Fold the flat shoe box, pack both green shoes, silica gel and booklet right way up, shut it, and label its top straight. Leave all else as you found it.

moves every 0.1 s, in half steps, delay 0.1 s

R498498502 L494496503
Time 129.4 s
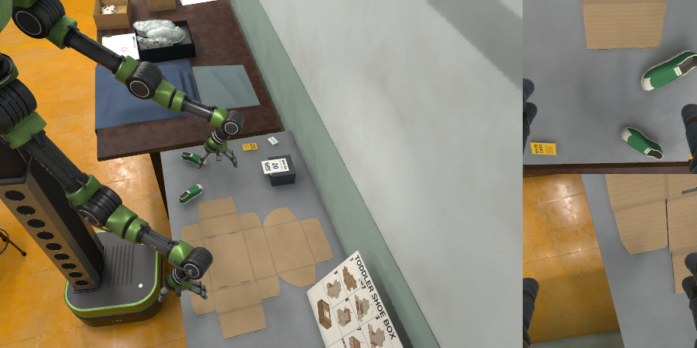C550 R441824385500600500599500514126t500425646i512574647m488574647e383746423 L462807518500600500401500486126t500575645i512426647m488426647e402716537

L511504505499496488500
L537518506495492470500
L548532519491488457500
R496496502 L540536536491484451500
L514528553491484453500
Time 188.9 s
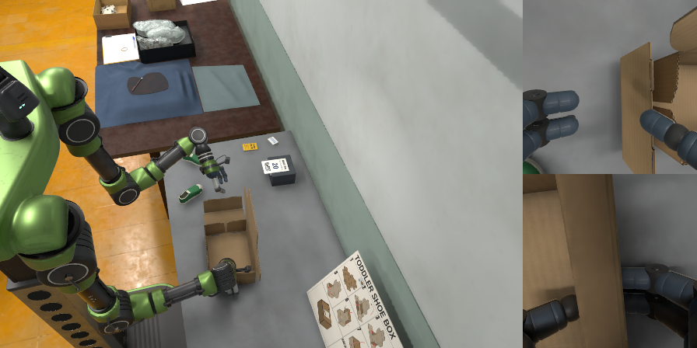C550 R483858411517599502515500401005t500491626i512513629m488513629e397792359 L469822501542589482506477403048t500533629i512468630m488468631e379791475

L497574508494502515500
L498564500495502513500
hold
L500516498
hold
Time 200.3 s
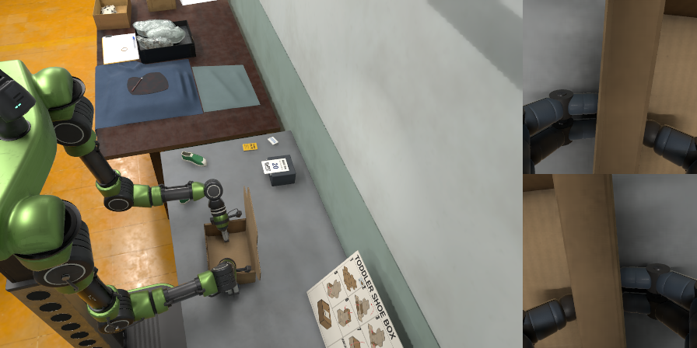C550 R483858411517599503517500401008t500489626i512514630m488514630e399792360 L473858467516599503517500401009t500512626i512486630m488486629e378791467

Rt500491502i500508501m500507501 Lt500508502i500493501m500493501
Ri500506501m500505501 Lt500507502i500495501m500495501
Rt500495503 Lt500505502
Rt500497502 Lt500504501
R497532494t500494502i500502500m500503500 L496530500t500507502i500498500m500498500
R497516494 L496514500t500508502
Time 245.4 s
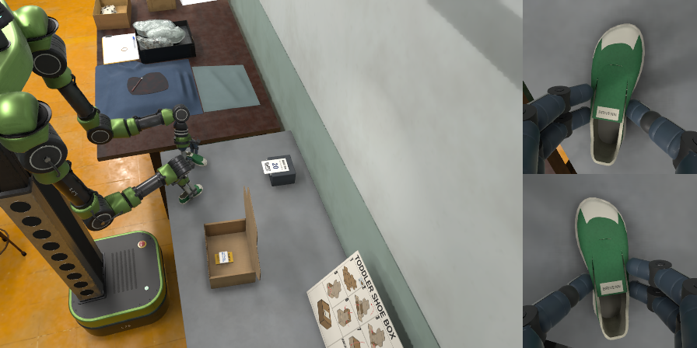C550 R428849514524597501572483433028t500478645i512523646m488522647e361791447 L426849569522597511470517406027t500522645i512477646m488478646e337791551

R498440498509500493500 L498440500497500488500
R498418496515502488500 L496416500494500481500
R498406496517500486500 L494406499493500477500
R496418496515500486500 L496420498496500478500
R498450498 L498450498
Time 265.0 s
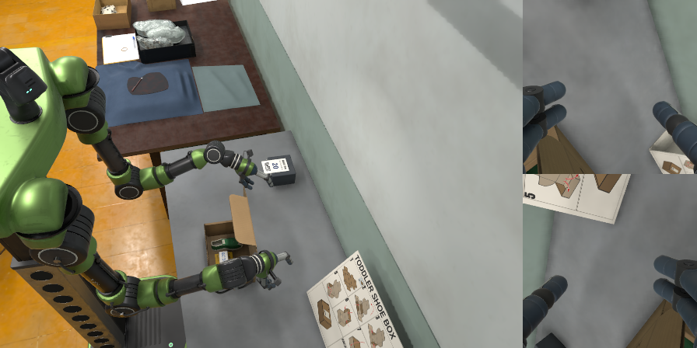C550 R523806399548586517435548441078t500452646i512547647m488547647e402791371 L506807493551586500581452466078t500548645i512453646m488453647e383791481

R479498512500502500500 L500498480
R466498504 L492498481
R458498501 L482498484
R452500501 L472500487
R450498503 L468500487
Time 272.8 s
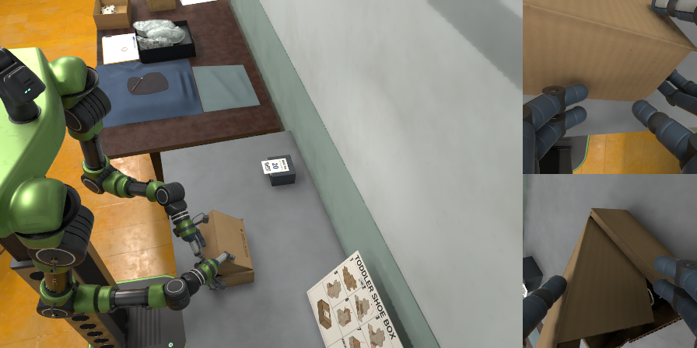C550 R476822409546577544456563436078t500452645i512547647m488547647e357786367 L454814422537591479523470407039t500529645i512473646m488472646e355790486

R488510497497496506500 L510542501503500488500
R490510497497496506500 L510538503501500488500
R490510497495496507500t500501500 L510532503501500490500
R489512495495496507500 L508530503501500492500
R489514495495494509500 L502532500501500494500
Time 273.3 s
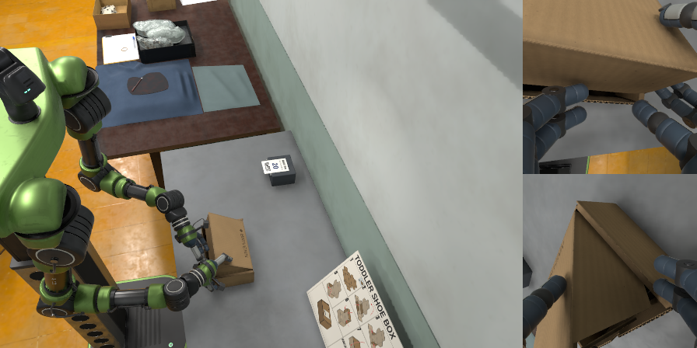C550 R474825408541580543455559433078t500452645i512547647m488547647e357786368 L456822423544588481520469407039t500529645i512473646m488472646e352790488

R489516495493490511500 L498534498501500494500i500498501
R489518495493490513500 L494536499
R489520495493490511500 L492534499
R487520495495494511500 L483522496i500497501
R487520495495496509500 L474506497
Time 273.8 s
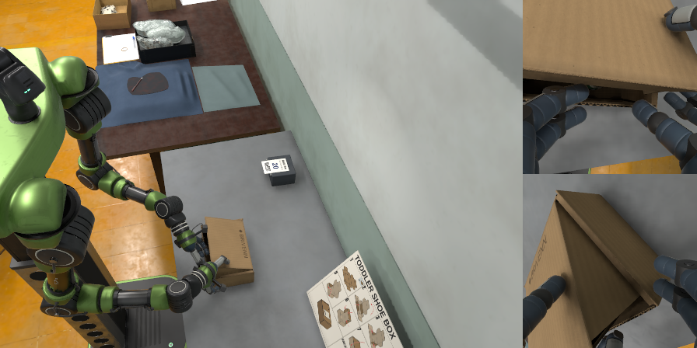C550 R471828407532585542455553428079t500451645i512547647m488547647e359787369 L456829423547586482520470407039t500529645i512473647m488472646e350789490

R488526497495496509500t500503501 L464478504
R488532497495496509500 L464456516500502500500
R490536497497494506500 L483446544500504504500
R492536497496496504500t500504500 L506450574501504508500i500501499
R494532499 L524456594503506510500
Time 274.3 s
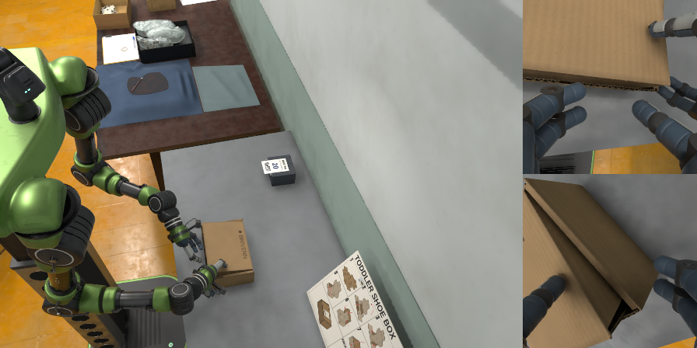C550 R469834406526588540454548425079t500451646i512547647m488547647e360787369 L450823427546587481519470407041t500529645i512470647m488472646e345787492

R496528498498498502500 L533458601503506510500
R498520498 L533458601503506510500
R498514500 L533460597503506510500
R498508500 L522472570
hold
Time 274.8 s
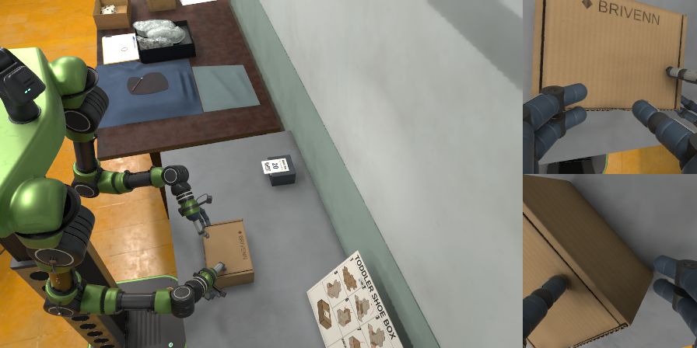C550 R468839406525588540455547425078t500452646i512547647m488547647e361787369 L457815447539590480517472405040t500529645i512472646m488472646e347789480

hold
L500498502
hold
hold
hold
hold
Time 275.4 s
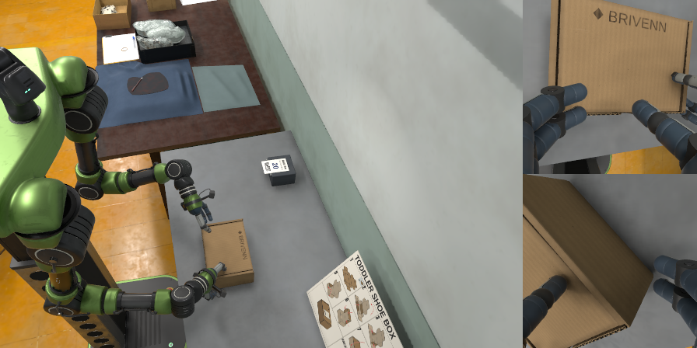C550 R468839406525588540455547425078t500452646i512547647m488547647e361787369 L458813450538591481517473405040t500529645i512472646m488472646e350790478

L500500500
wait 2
R504476502 L532512535517502486500t500496500i500505500m500505500
R510454503498496500500t500505500i500496500m500496500 L566522571533506472500
R517442504494488497500t500512500i500488500m500488500 L590528601546510463500t500496500
R517448504491478493500t500512500i500488500m500488500 L593528613552512462500t500497500
R515456504487468489500t500512500i500488500m500488500 L590524621556514462500t500489497i500508498m500508498
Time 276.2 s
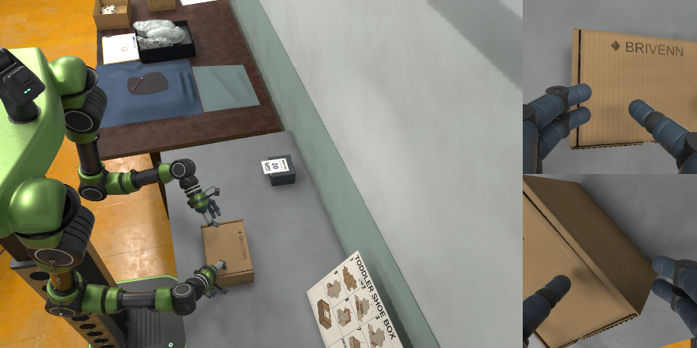C550 R469835406525588540456547424073t500456646i512545647m488545647e362788369 L465816457546588490513482402033t500526645i512475646m488476646e354791477

R512462503487462489500t500512500i500488500m500488500 L586522625560518463500t500497499i500503499m500503499
R510466503485460488500t500512500i500488500m500488500 L578518628565520467500t500502501i500499501m500499501
R510466503485460488500t500506500i500489500m500489500 L575514631567524470500
R511466505485460488500t500505500i500495500m500495500 L567512630570526474500m500497501
R511466505485460488500t500501500i500499500m500499500 L559512630570530478500i500499500
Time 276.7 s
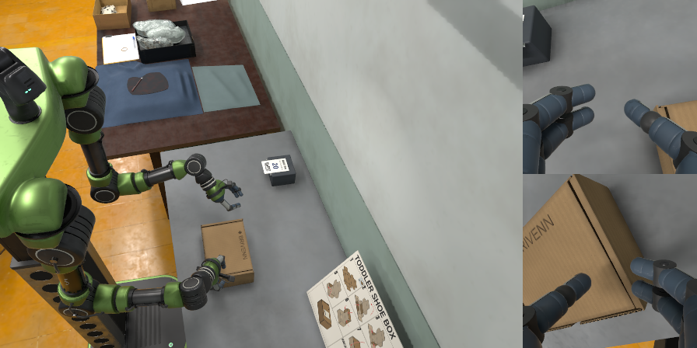C550 R473826407522590536482541410033t500475646i512525647m488525647e371790369 L486821487570569519499527404028t500523645i512478647m488478647e363792477

R510466503485460490500t500508498i500496499m500496499 L548514628573532484500
R510466503485460490500t500501500i500498500m500498500 L540514624571536490500
R510466503485460488500t500506498i500495499m500495499 L533516619570538494500
R510470503485462488500t500498500i500499500m500499500 L525520614568540501500
R506478503489472493500 L514524609567542505500
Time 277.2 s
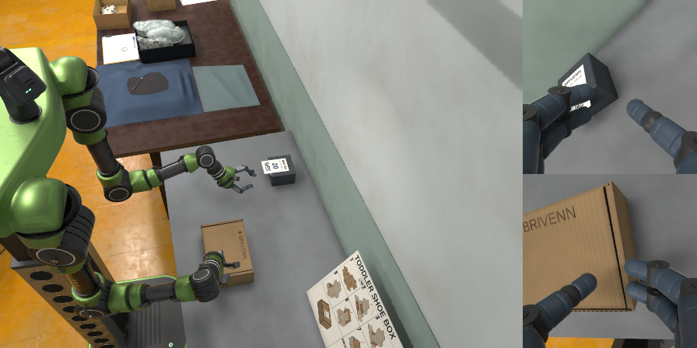C550 R475819408520593532513530405024t500480645i512521646m488521646e382792369 L497823514584547529484571432030t500524646i512477647m488477647e373792479

Rt500497501 L506528606566542511500
L497534603564544515500
L488536596558544518500
L487526566540532516500
L492512533
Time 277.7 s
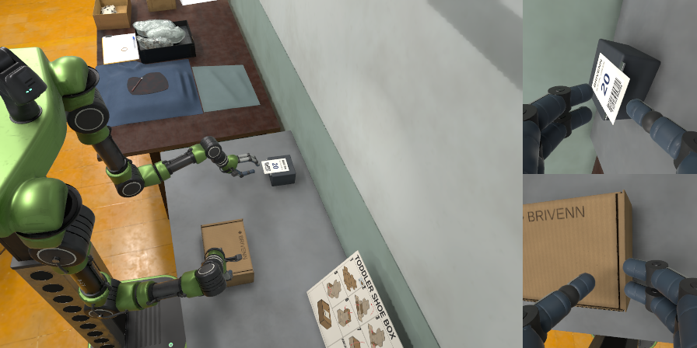C550 R476816408519593530525525407025t500478645i512520646m488520646e387792369 L499830536589540521463591480030t500524646i512477647m488477647e382791484

hold
hold
hold
hold
hold
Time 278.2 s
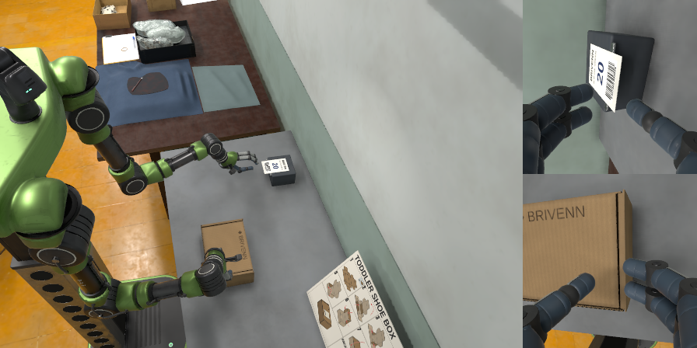C550 R476816408519593530525525407025t500478645i512520646m488520646e387792369 L498832541589543518458590491030t500524646i512477647m488477647e383791486

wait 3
L510510503503500490500t500495500i500505500m500505500
L525522505504502481500
L533532506506502477500t500494500i500505500m500505500
L537532508506502477500t500497499m500502499
L535528506504500481500t500488495i500509497m500509497
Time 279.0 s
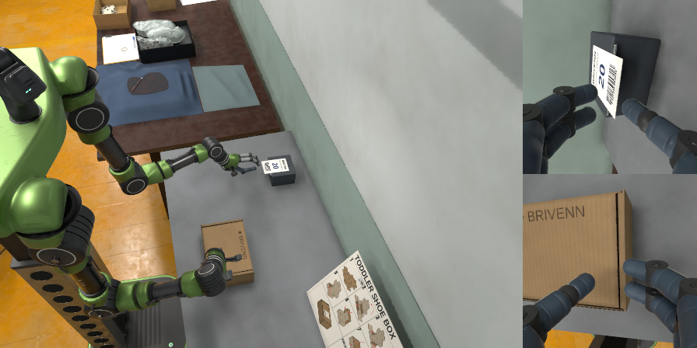C550 R476816408519593530525525407025t500478645i512520646m488520646e387792369 L502834541592535518466594493021t500519646i512481647m488481647e384791486

L533520506502500486500t500496498i500503499m500503499
L533514506t500491497i500507498m500507498
L531508505t500505503i500497502m500497502
L520504502m500498502
L510500501m500497502
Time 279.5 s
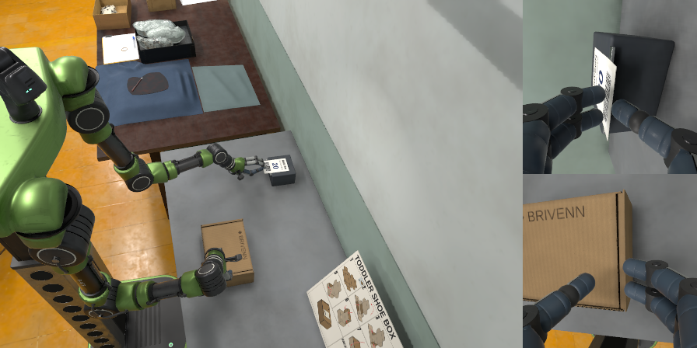C550 R476816408519593530525525406025t500478645i512520646m488520646e387792369 L510839543595526518475597495006t500511643i512488645m488487645e389790489

Lt500503501
Lt500496500i500505500m500504500
Lt500495500m500505500
Lt500495500i500506500m500506500
Lt500495500i500506500m500506500
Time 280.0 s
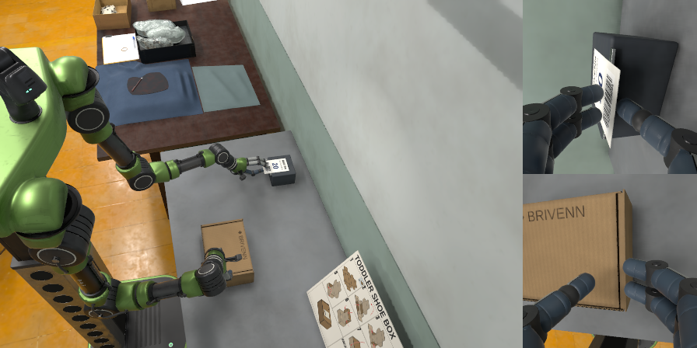C550 R476816408519593530525525407025t500478645i512520646m488520646e387792369 L511839543595526518475597495009t500513646i512487647m488487647e391789490

Lt500495500i500506500m500506500
Lt500495500i500506500m500506500
Lt500495498i500505498m500505498
Lt500484491i500513493m500513493
Lt500474483i500521488m500521488
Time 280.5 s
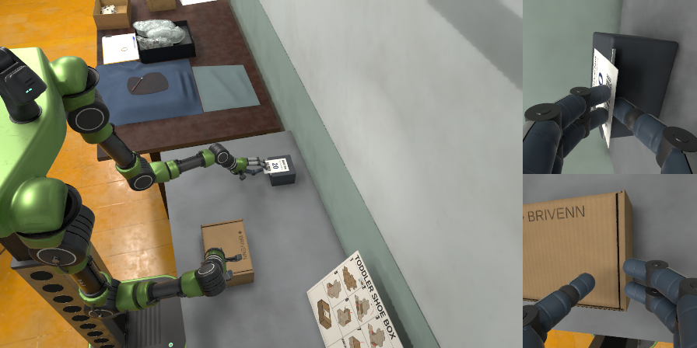C550 R476816408519593530525525407025t500478645i512520646m488520646e387792369 L511839543595526518475597495000t500509646i512493648m488493648e390789490

Lt500472481i500523487m500523487
Li500523487m500523487
Lt500474483i500523487m500523487
Lt500475484
L496496498
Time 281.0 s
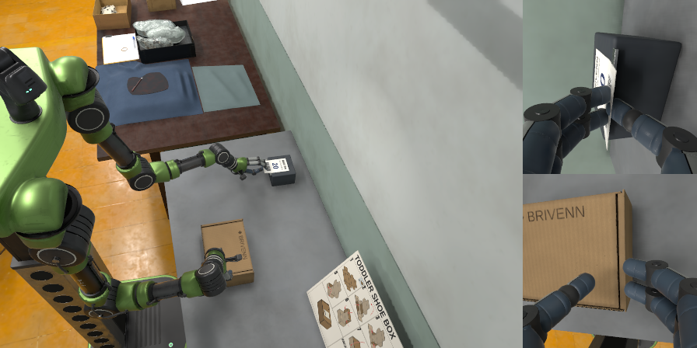C550 R476816408519593530525525407025t500478645i512520646m488520646e387792369 L512839543595525518475597495000t500506644i512494646m488494646e391789490

L496488498
L498480498
L498474498
L496456498
L494428499
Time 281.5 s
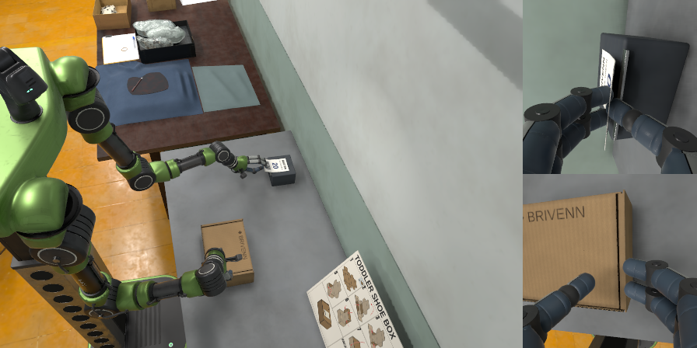C550 R477816408519593530525525406025t500478645i512520646m488520646e387792369 L512836543595526518475597495000t500505643i512494646m488494646e390790490

L491410493
L488408479
L479428452
L467454419
L456478392
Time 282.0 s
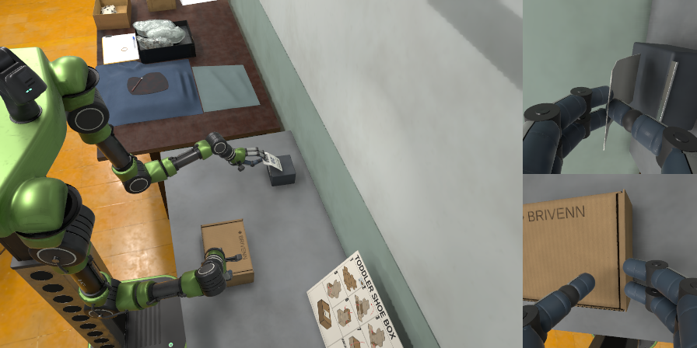C550 R476816408519593530525525406025t500478645i512520646m488520646e387792369 L509820539595526518474596495000t500505643i512494646m488494646e387790487

L448490379
L446494375502500498500
L446496373
L448496373
L448496373500500498500
